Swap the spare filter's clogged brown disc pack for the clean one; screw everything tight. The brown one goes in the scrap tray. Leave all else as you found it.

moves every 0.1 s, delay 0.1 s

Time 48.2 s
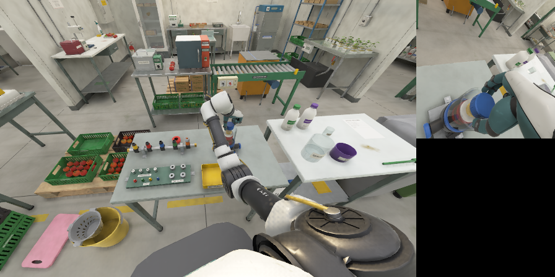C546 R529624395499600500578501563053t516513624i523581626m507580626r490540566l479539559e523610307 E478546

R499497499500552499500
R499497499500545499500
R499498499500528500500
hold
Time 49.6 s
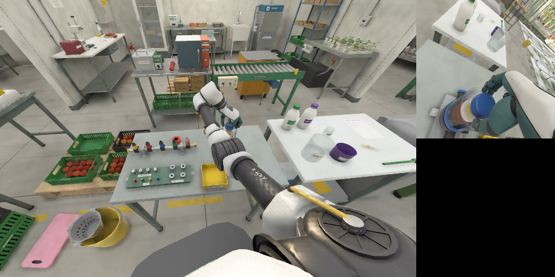C546 R529624395500600500599500487052t516513624i523581626m507580626r490540566l479539559e516591320 E478546

R499498498500498500500t500505500i500495500m500494500
R500498498500498499500t500504500i500495500m500499500
R500498498500498499500t500499500i500494500
R499498498500496500500t500501500i500499500m500498499
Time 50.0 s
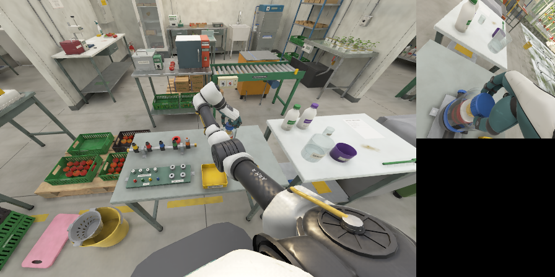C546 R529624394500600500599500489044t515517625i523575626m506576626r490540566l479539559e516592319 E478546

R499498498500489500500t501516497i500493498m500491497r500500499l500500499
R499498498500479500500t502531492i499486496m500485495r500500497l500500497
R499498498501464500500t503540486i498480495m499480493
R499498499501452500500r500500497
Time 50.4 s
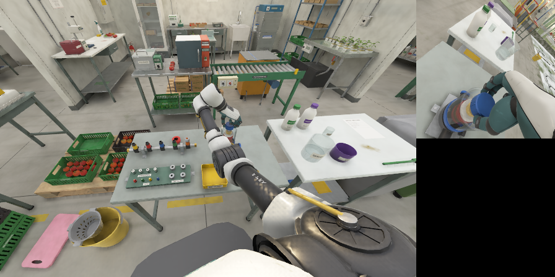C546 R529624394500600499599500510040t516519624i524574625m506574625r490540564l479539558e517597316 E478546

R500497498500445500500t502539486i498479495m500479493r500500497l501501498
R500497498500443500500l501501498
R500498499500442500500i498479494r500500497l501501498
R500498499500441500500l500500498
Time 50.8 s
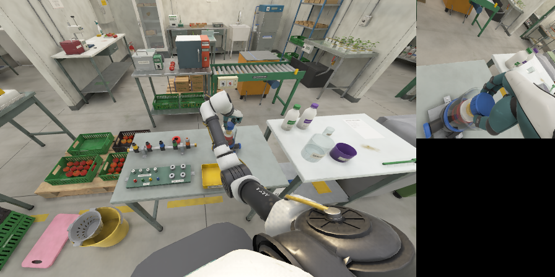C546 R529624394500600500564500577039t517519624i524573625m506574625r490540561l479540555e524611307 E478546

R500498499500442500500m499480493r500501497l500500498
R500498499500442500500
R500498499500442500500r500501498l500501498
R500498499500443501500
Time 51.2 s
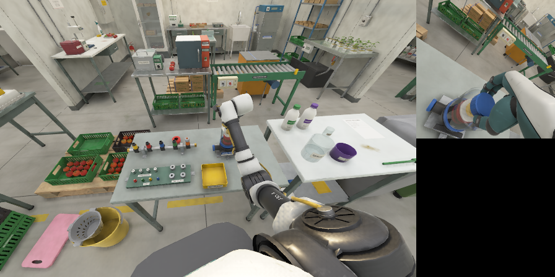C546 R529624395501600500487500599039t517519624i524573625m506574625r490541558l479540553e543616303 E478546

R500498499500443501500
R500498499499443501500r499501499l500501499
R500498499499443501500
R500498499499443501500
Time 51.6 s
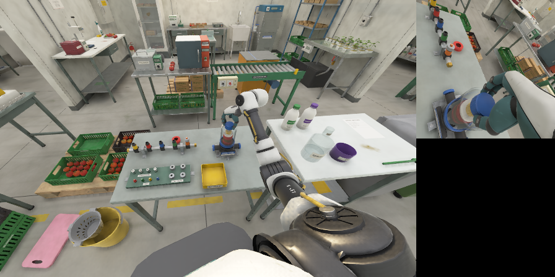C546 R529623395501600500420501560039t517519624i524573625m506574625r490542556l478542551e558608309 E478546

R500498499500449501500
R500498499500456500500
R500498499500461500500
R499496498499471500500t500539486r500501499
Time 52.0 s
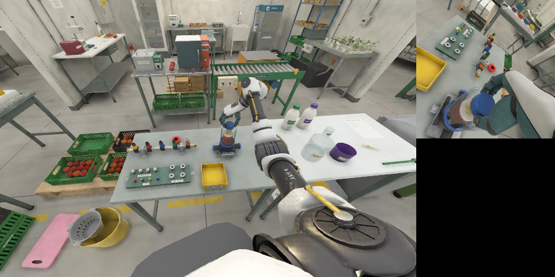C546 R529623395500600500400500496039t516519624i524573625m506574625r490542556l478542551e552594321 E478546

R499493497500485500500
R500492497
R500493497
hold
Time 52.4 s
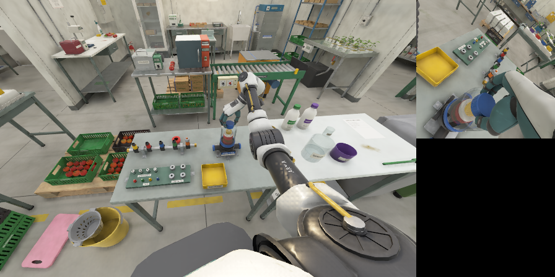C546 R529622394500600500403500476039t512519624i524573625m506574625r490543556l478542551e547586325 E478546

R499497498t506539486
hold
R499496499500501500500
R499490498500503500500
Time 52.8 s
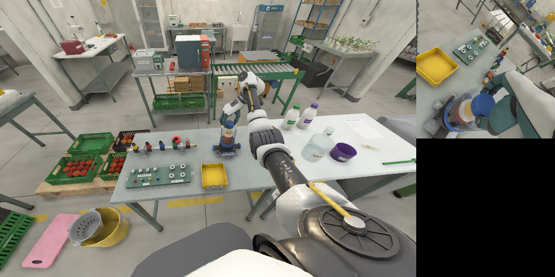C546 R529622394500600500403500476039t513519624i524573625m506574625r490543555l478542551e547586326 E478546

R500482498500507500500
R500471497500513500500
R500460498500517500500
R499453498500519500500
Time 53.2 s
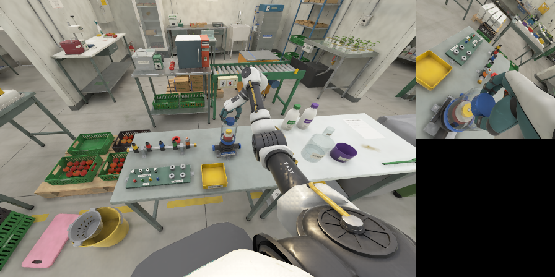C546 R529614394500600500401500489039t513519624i524573625m506574625r490543555l478542551e549587325 E478546

R500451498500519500500
R500449499500520500500
R503452502500519500500t506539486
R511464508500518500500
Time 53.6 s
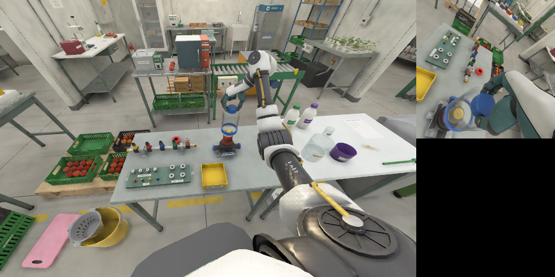C546 R529594395500600500401500517039t513519624i524573625m506574625r490543555l478542551e553586325 E478546

R520479515500517500500
R528500521500517500500
R532516523500518500500
R531527523500519500500
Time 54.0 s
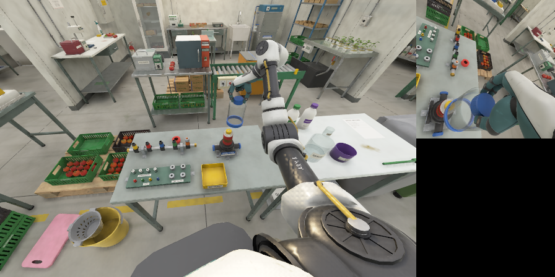C546 R538589402500600500408500540039t515519624i524573625m506574625r490543555l478542551e556580327 E478546

R529532522501520500500
R526535520501520499500
R525537519501520499500
R524538518501519499500
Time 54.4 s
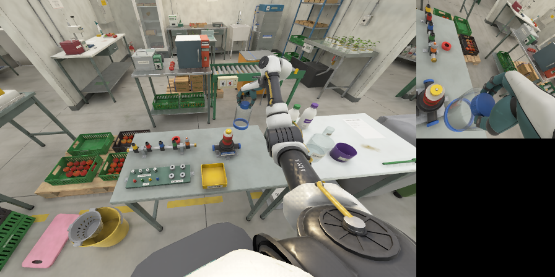C546 R550603411500600499423500564039t515519624i524573625m506574625r490543555l478542551e559582325 E478546

R524539517501519499500
R523540516500519500500
R521542515500520500500
R519543514501520499500
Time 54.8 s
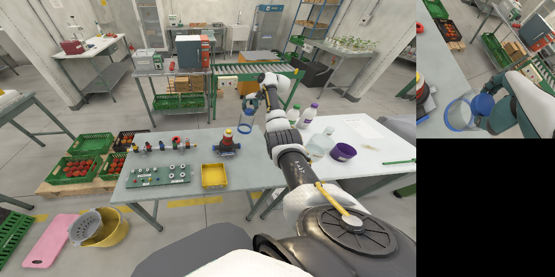C546 R560620419499600499443500582039t515519624i524573625m506574625r490543555l478542551e560584324 E478546

R516542512501519499500t506539485
R510537507501515499500
R504531502501511499500
R500522499501506499500
